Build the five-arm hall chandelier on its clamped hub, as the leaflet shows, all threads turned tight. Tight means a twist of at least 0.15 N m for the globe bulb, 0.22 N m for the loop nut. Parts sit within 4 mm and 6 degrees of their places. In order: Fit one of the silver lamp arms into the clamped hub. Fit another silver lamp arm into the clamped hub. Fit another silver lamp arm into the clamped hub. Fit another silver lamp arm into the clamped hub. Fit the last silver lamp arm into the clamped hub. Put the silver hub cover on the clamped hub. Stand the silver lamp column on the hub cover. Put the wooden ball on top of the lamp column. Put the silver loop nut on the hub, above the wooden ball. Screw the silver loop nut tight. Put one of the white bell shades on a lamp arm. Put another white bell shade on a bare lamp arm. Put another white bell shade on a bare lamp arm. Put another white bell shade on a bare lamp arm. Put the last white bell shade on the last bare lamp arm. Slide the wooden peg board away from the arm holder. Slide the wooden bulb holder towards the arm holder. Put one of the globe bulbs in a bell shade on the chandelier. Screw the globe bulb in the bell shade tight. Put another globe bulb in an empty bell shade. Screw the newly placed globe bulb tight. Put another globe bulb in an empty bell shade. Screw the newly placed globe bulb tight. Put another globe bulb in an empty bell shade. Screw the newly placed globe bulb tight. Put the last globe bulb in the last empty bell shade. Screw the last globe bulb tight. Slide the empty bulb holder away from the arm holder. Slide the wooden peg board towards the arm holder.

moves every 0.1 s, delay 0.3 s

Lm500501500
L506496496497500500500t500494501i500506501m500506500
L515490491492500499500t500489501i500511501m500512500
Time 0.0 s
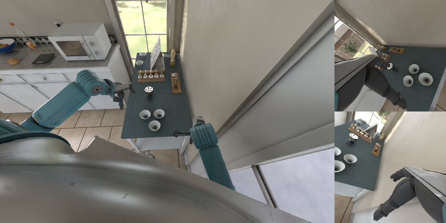C555 R534630308500600500535500594096t515488623i521606624m504606625e553611224 L447615348500600500465500406096t515512623i521394624m504394625e387582275 E520556

L527483486486500497500t500489501i500512501m500512500
L536478481481500496500t500487500i500512500m500512500
L542474478476499496500t500488500i500511500m500512500
L545472478472500496500t500488500i500511500m500512500e534495550
L542473482469500495500t500498500i500501500m500503500e530484549
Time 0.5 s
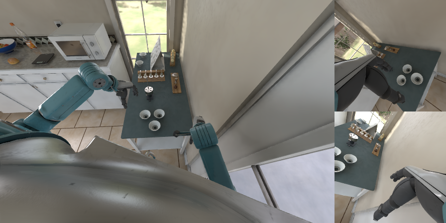C555 R534630308500600500535500594096t515488623i521606624m504606625e553611224 L459607340504597478465480408074t515498624i521410626m504409625e393582286 E520556

L536476487467499494500t500490500i500505500m500502500e525479542
L529480494466499494500t500498500i500502500m500503500e522479534
L522484501466499494500t500496500i500504500m500505500e519479528
L513487506480495498500t500498500i500504500m500505500e507478519
L505490508500488504500t500488498i500508499m500503499e492475510
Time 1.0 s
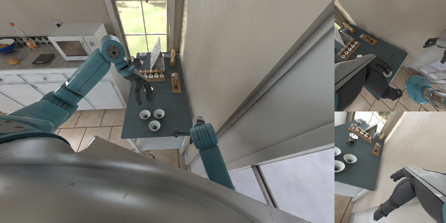C555 R534630308500600500535500594096t515488623i521606624m504606625e553611224 L478593331512568428462436433054t515487624i521418626m504417625e408575309 E520556

L499492510515484510500t500499500i500502500m500501500e486476504
L494494511522482514500t500492499i500506499m500504499
L491496515524482515500t500505500i500498500m500500501
L489499519525482515500t500503500i500498500
L485502523525482515500e495485503
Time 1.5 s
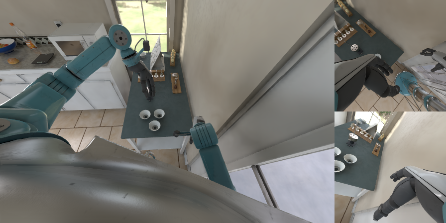C555 R534630309500600500535500594096t515488623i521606624m504606625e553611225 L480589336519575436484438423044t515482624i521423625m504422625e407563315 E520556

L481504526525482515500m500499500e496487503
L477505528524482515500e499494502
L475508530523483514500
L477508528520485512500
L481508523515489510500
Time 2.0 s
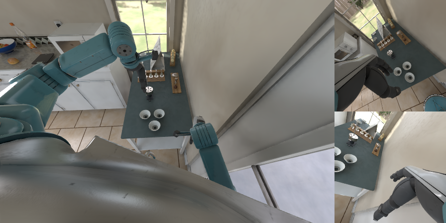C555 R534630308500600500535500594096t515488623i521606624m504606625e553611225 L471591350509598481525479405048t515484624i521422625m504421626e405558316 E520556

L488505514509493506500
L495503506504497503500
L499501501
hold
hold
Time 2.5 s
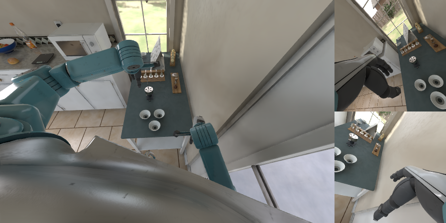C555 R534630308500600500535500594096t515488623i521606624m504606625e553611224 L462594361495600505543507410048t515484624i521422625m504421626e406559316 E520556

hold
Re511499505
Re521498509
Re519498509
hold
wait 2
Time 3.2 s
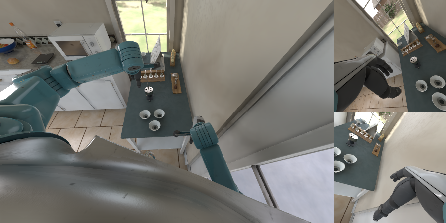C555 R534630308500600500535500594096t515488623i521606624m504606625e559610227 L462595361495600505543506410048t515484624i521422625m504421626e406559316 E520556

B500501500
B498505497
B496513493
B494522489
B492530485
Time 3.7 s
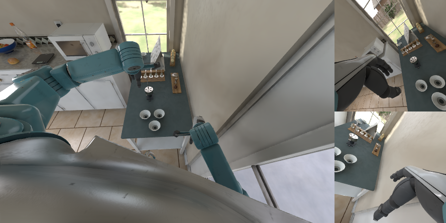C555 R534630308500600500535500594096t515488623i521606624m504606625e559610227 L462594361495600505543506410048t515484624i521422625m504421626e405559316 E520556

B490537482
B488543478
B487549475
B486554472
B485559470
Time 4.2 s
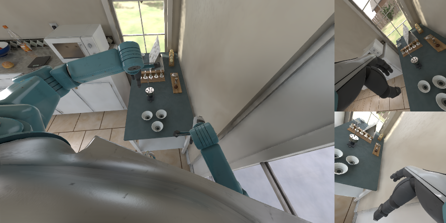C555 R534630308500600500535500594096t515488623i521606624m504606625e557610227 L462594361495600505543507410048t515484624i521422625m504421626e404559317 E520556

B484563469
B483565467
B483566466
B483567466
B483566467
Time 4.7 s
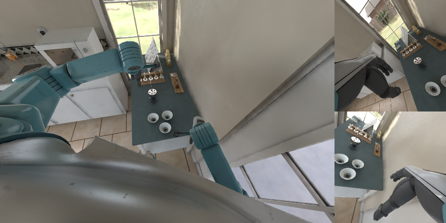C555 R534630308500600500535500594096t515488623i521606624m504606625e556610227 L462594361495600505543506410048t515484624i521422625m504421626e403559318 E520556

B483564467
B484562468
B485559470
B486554473
B487549476
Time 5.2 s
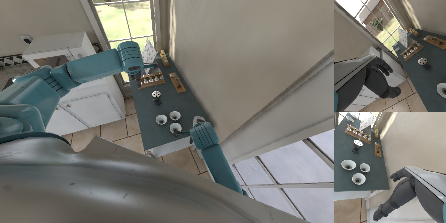C555 R534630308500600500535500594096t515488623i521606624m504606625e560610227 L462594361495600505543506410048t515484624i521422625m504421626e406559316 E520556

B489543478
B490536481
B492528486
B494520490
B497513493
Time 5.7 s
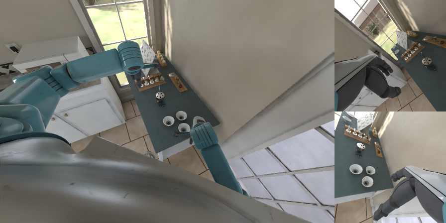C555 R534630308500600500535500594096t515488623i521606624m504606625e560610227 L462595361495600505543506410048t515484624i521422625m504421626e406559316 E520556

B499506497
B499507496
B497518491
B495532484
B494544479
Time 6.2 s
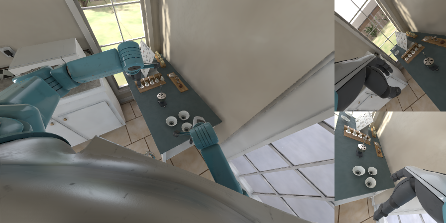C555 R534630308500600500535500594096t515488623i521606624m504606625e559610227 L462595361495600505543506410048t515484624i521422625m504421626e405559316 E520556

B493553475
B493559471
B493561469
B493560470
B493557472
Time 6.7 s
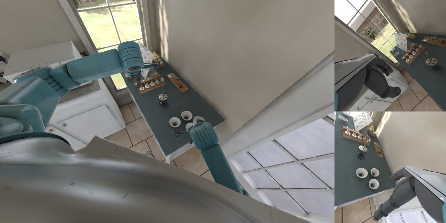C555 R534630308500600500535500594096t515488623i521606624m504606625e560610227 L462594361495600505543506410048t515484624i521422625m504421626e406559316 E520556

B493551475
B495541479
B496529485
B498517492
B500506497
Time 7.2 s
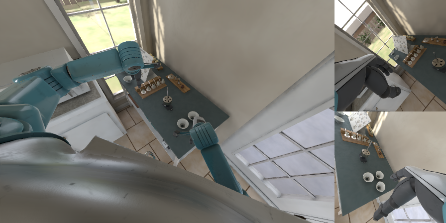C555 R534630308500600500535500594096t515488623i521606624m504606625e561610227 L463595361495600505543506410048t515484624i521422625m504421626e407559316 E520556

B502504497
B503510495
B506518491
B508526487
B510532484
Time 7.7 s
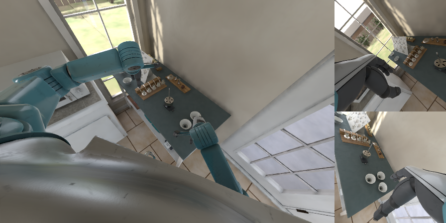C555 R533630309500600500535500594096t515488623i521606624m504606625e558610228 L462594361495600505543507410048t515484624i521422625m504421626e404559317 E520556

B513538481
B515543478
B516548476
B518552474
B520556471
